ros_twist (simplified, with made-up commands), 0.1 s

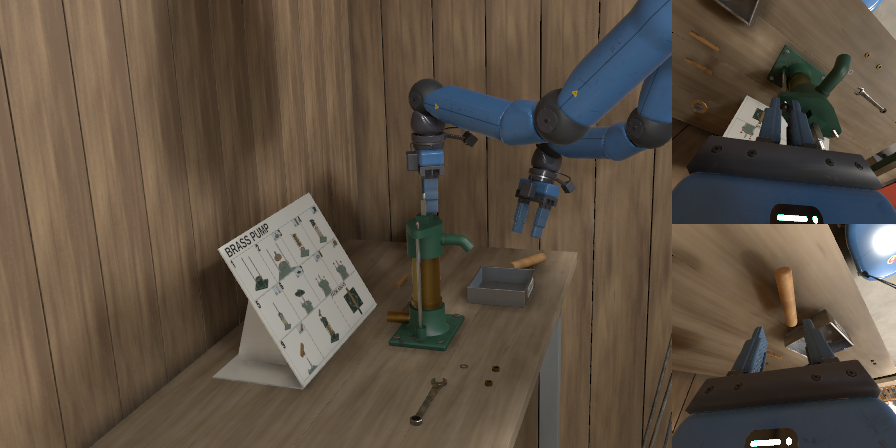R 459 -438 883, 21 31 -92, -82 57 0, 51. L 594 -54 1044, 0 0 -100, -38 92 0, 14. Base. Camera 126 1576 1497, 37 -89 -27, -93 -37 -6

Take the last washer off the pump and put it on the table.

right_twist: {linear: {x: 0.000, y: 0.000, z: 0.000}, angular: {x: 0.00, y: 0.00, z: 0.00}}
right_gripper: {position: 0.051}
left_twist: {linear: {x: -0.020, y: 0.010, z: 0.082}, angular: {x: 0.00, y: 0.00, z: 0.00}}
left_gripper: {position: 0.010}
cmd_vel: {linear: {x: 0.000, y: 0.000}, angular: {z: 0.00}}
